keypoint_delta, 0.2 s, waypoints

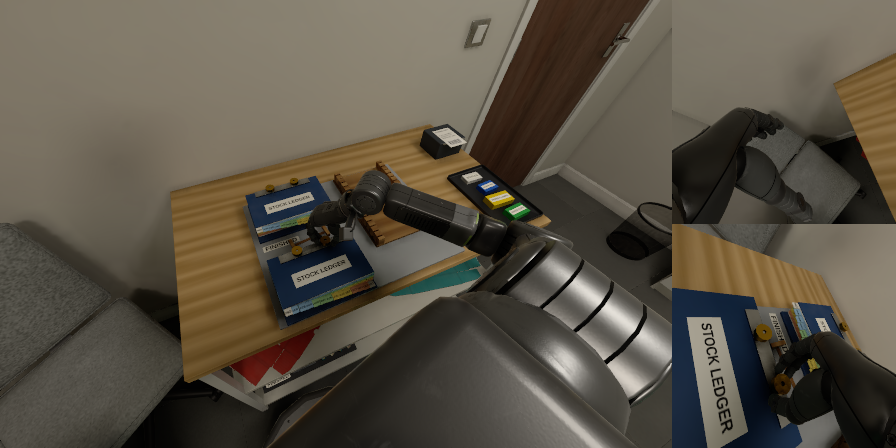R -28 580 428, 1 100 0, -93 1 36, 27, tips 15 26 124, 23 67 125, 6 68 125, -10 42 57, -22 41 52. L -465 222 235, 0 100 0, 62 0 -79, 96, tips 15 12 123, 21 -106 124, 4 -106 125, -13 -107 122, -28 -104 102. Base. Head -38 50. Camera 663, 0 77 64, 100 0 0

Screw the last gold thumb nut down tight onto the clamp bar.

R501500502499500541497499457t500500500i500500500m500499500r500498507l500500505 L499500500501500499501500499 B500500500
